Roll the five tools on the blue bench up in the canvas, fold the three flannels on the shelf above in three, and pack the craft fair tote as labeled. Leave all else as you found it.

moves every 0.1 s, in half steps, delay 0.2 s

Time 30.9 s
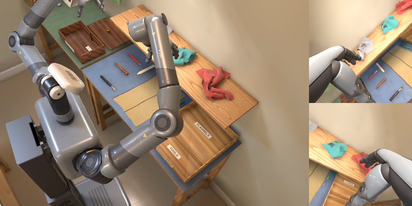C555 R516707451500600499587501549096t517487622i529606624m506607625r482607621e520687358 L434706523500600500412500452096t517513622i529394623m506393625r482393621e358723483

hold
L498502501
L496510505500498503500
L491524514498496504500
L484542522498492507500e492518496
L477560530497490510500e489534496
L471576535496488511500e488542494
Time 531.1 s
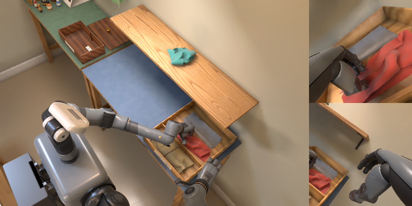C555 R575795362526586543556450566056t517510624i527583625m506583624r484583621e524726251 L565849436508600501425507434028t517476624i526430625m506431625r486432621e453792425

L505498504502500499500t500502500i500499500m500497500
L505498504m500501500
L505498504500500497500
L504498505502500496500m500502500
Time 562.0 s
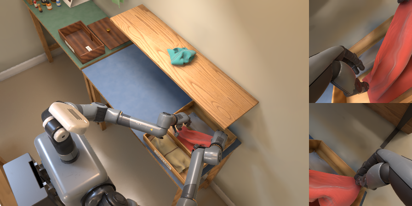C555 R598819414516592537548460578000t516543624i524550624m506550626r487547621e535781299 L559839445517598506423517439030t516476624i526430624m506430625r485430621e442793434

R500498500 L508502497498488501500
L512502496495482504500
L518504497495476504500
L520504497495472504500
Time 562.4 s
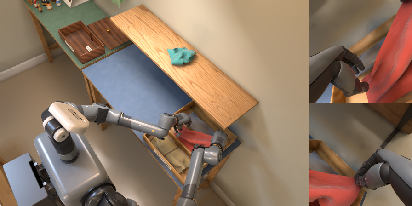C555 R598819414516592537548460578000t516543624i524550624m506551626r487547621e535781299 L560840444516599506427516434030t516476624i526430624m506430625r485430621e444794433

L518506497494472505500
L518504497495474504500
L518504497496474505500
L518506497496476505500
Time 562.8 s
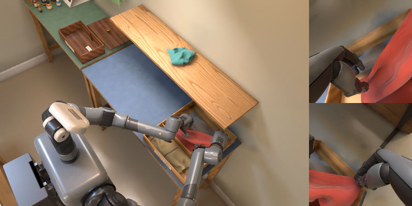C555 R598819414516592537548460578000t516543624i524550624m506551626r487547621e535781299 L564841443511599504441510420030t516476624i526430624m506430625r485430621e452792427

L516508498495478504500
L509512498497486502500
L504516499498492501500
L500520500
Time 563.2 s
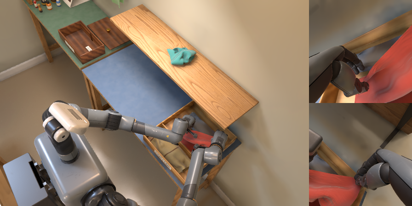C555 R598819414516592537548460578000t516543624i524550624m506551626r487547621e535781299 L567843443507600502455506411030t516476624i526430624m506430625r485430621e461788420

L500520500
L500518500
R500500500 L500514500
L500510500
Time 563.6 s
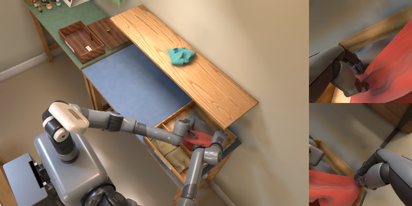C555 R598819414516592537548460578000t516543624i524550624m506550626r487547621e535781299 L568847443507600502457505410030t516476624i526430624m506430625r485430621e464787417

L500506500
hold
hold
hold
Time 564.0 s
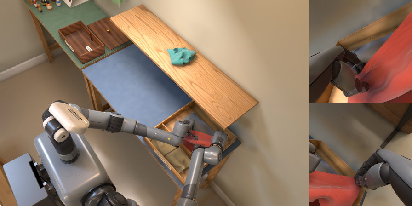C555 R598819414516592537548460578000t516543624i524550624m506551626r487547621e535781299 L568849443507600502457505410030t516476624i526430624m506430625r485430621e464787416

hold
L499500498t500494500i500504500m500505500r500505500
L498500497
L499500496t500494500i500504500m500505500
Lt500495500i500504500m500505500r500505500
L499498498t500496500i500504500m500505500r500505500
Lt500496500i500504500m500505500
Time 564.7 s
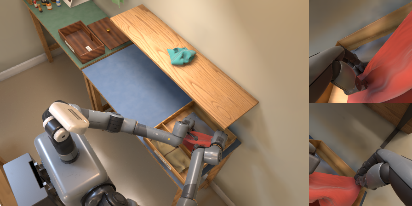C555 R598819414516592537548460578000t516543624i524550624m506551626r487547621e535781299 L567849442507600502457505410020t517471624i525434624m506435625r486434621e464787416

Lt500495500i500504500m500505500r500505500
Li500504500m500505500r500505500
L501500502t500495500i500504500m500505500r500505500
Lt500495500i500505500m500506500r500505500
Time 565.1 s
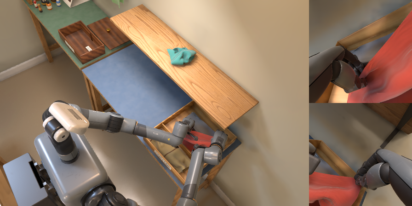C555 R598819414516592537548460578000t516543624i524550624m506551626r487547621e535781299 L567849442507600502457505410010t517466624i525438625m506440625r486440621e464787416

Lt500495500i500505500m500506500r500505500
Lt500494500i500505500m500506500r500505500
L500500503t500493499i499506499m500506499r500505500
Lt500496499i499507500m500506499r500505500
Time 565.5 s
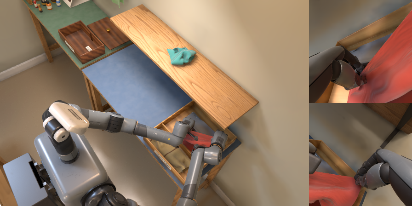C555 R598819414516592537548460578000t516543624i524550624m506551626r487547621e535781299 L568849442507600502457505410001t516462624i524443625m506446625r487446621e464787416

Li499507499m500503498
Li499508498m500503498
Lt502481495i499508497m500506497
Lt504470488i499514493m500510495
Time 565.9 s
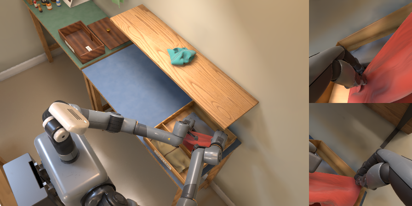C555 R598819414516592537548460578000t516543624i524550624m506550626r487547621e535781299 L568848442507600502457505410000t516464625i524446626m506449626r487452621e464787416

Lt506461481i498519490m500513493
L500500500500502500500m500514493
L498496501500504500500
L498490501502506499500e490502517
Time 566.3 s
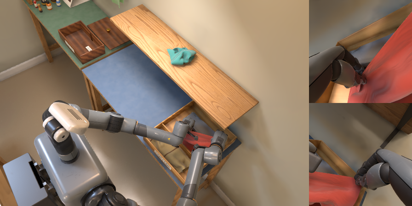C555 R598819414516592537548460578000t516543624i524550624m506550626r487547621e535781299 L568848442507600502457505410000t516461625i524445626m506448626r487452621e464787417

L498484501502508499500
L497482502502510499500
L497480502500512500500
L500480503500510500500
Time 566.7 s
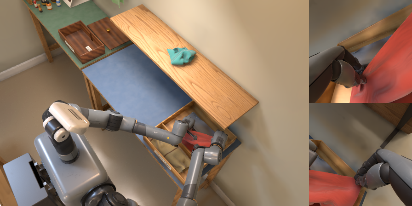C555 R598819414516592537548460578000t516543624i524550624m506550626r487547621e535781299 L568846443507600503453506412000t516461625i524445626m506448626r487452621e462787419

L501482502502510499500
L498488501
L498494501500504500500
L500496500
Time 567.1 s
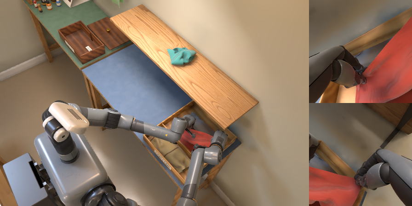C555 R598819414516592537548460578000t516543624i524550624m506550626r487547621e535781299 L567842443508600503446507416000t516461625i524445626m506448626r487452621e460788423

hold
hold
hold
hold
